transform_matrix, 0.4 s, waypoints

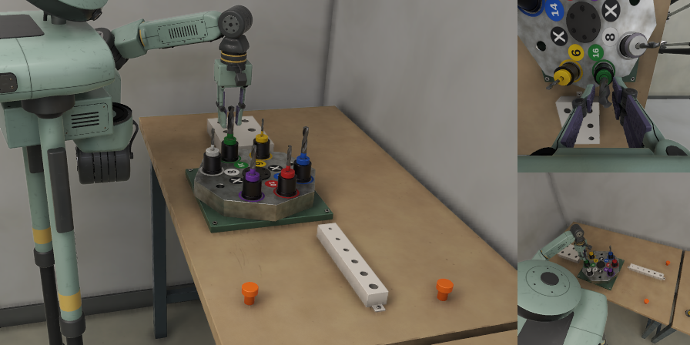R 583 102 171, -1 0 -100, -98 19 1, 29. Base. Camera -100 -1281 787, 44 78 -44, 88 -46 5
matrix: -0.186 -0.982 -0.014 0.583 -0.982 0.186 0.003 0.102 -0.001 0.014 -1.000 0.171; gripper: 0.029
base: 0.000 0.000 0.000

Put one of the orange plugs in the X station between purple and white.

matrix: -0.191 -0.981 -0.016 0.582 -0.982 0.191 0.006 0.099 -0.003 0.017 -1.000 0.231; gripper: 0.030
base: 0.000 -0.001 -0.001
